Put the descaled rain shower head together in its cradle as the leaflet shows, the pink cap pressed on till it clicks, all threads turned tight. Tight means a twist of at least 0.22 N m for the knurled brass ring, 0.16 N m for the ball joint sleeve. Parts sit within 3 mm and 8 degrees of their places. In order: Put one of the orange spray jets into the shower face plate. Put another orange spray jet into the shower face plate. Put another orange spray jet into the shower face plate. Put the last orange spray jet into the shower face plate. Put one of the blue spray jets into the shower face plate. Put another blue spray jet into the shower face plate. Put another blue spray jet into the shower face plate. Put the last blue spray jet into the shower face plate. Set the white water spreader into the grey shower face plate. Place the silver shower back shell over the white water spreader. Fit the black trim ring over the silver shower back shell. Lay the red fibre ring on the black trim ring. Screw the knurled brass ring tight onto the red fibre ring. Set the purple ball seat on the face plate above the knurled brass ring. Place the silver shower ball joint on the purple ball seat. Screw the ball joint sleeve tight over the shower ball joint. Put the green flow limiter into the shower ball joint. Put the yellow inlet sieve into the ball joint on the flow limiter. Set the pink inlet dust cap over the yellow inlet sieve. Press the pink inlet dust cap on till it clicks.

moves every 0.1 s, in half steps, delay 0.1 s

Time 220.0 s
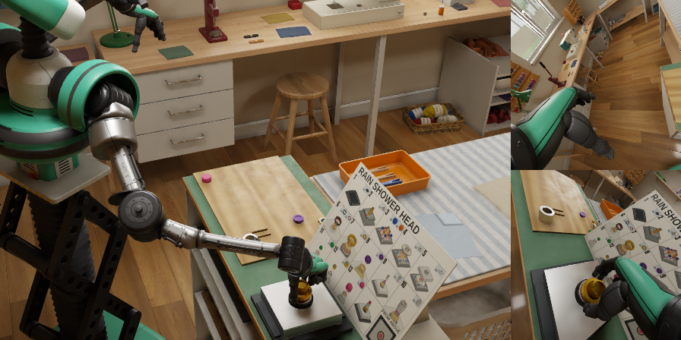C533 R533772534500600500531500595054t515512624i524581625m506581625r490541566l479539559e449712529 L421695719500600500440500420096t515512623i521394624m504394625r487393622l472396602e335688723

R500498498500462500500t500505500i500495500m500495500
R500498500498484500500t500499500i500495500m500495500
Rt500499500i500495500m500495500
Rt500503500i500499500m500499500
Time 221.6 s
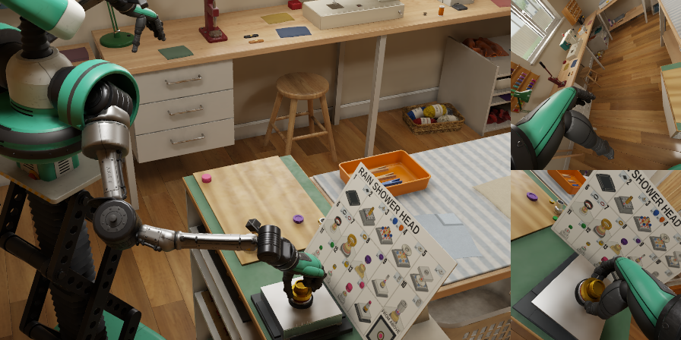C533 R533772534499600500594501534045t514516624i524576625m506576625r490541557l479540552e428721527 L421695719500600500440500420096t515512623i521394624m504394625r487393622l472396602e335688723

R500502500498612500500e471554543
R500500500498614500500
R500500500498616500500t502512498i499494499r499501499l500501499
R500500500498618500500
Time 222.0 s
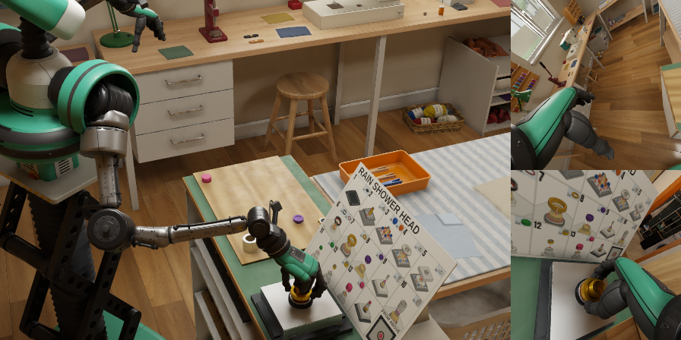C533 R533772533500600501591500458045t514516624i524576625m506576625r490542556l478541551e426732537 L421694719500600500440500420096t515512623i521394624m504394625r487393622l472396602e335688723

R500500500496618502500
R502500500496616502500e578524568
R500500500498602502500
R500498500498584500500t502510499i500495500
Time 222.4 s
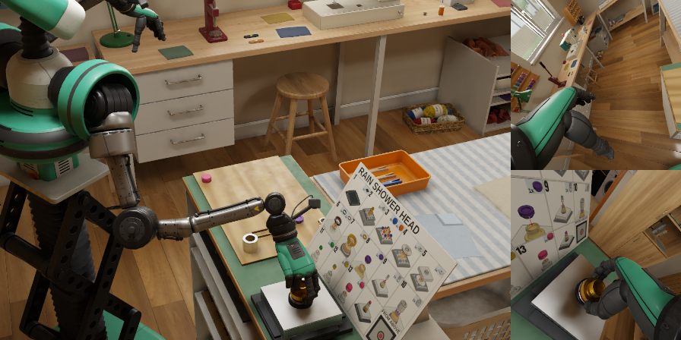C533 R532772533501600501536500407045t514516624i524576625m506576625r490543556l478542551e439738550 L421694719500600500440500420096t515512623i521394624m504394625r487393622l472396602e335688723

R500498500498552502500t501504500i500498500m500498500
R500498500498524502500t500499500i500501500m500501500
Rm500501500
R500500500500500500500t500499500i500502500m500502500
